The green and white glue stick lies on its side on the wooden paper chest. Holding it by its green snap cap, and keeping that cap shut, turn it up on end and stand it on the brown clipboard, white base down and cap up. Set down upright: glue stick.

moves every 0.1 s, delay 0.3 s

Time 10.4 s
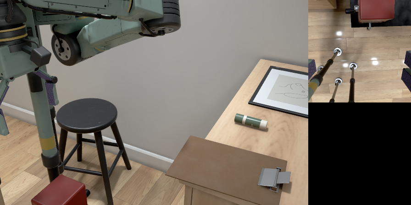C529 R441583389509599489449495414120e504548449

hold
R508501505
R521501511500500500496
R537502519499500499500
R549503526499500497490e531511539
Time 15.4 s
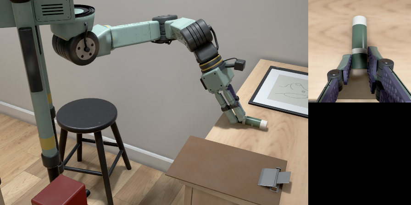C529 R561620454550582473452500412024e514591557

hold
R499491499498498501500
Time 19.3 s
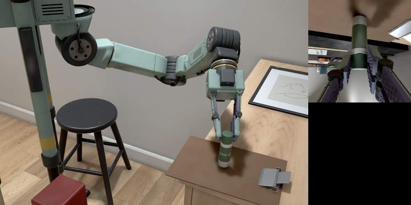C529 R542605409495557418600499493023e521622529

hold
R500501500501500500516
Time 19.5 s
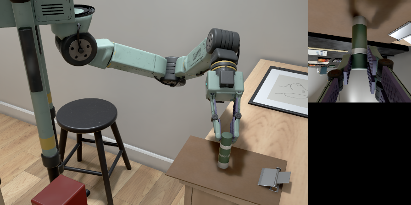C529 R542605409495557418600499493023e521622529

hold
hold
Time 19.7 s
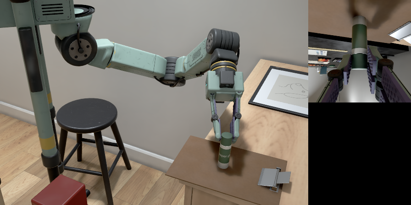C529 R542605409495557418600499493023e520622529

hold
hold
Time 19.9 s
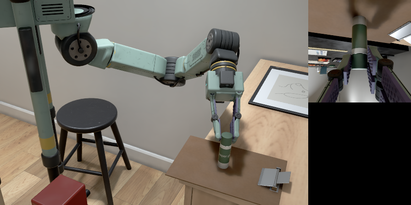C529 R542606409495557418600499493024e520622529

hold
R500497503500500500514
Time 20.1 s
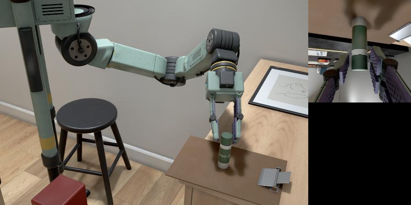C529 R542606409495558418600499493036e521622529

R501490509
R501480517500500500525
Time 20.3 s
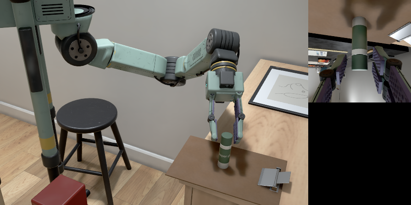C529 R542606409495558418600499493040e521622529

R502471525
R502466530500500500520
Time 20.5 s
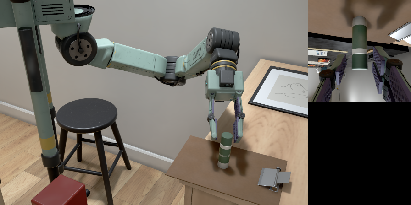C529 R542605410495558418600499493043e521622529

R502466530
R502471526e500487510
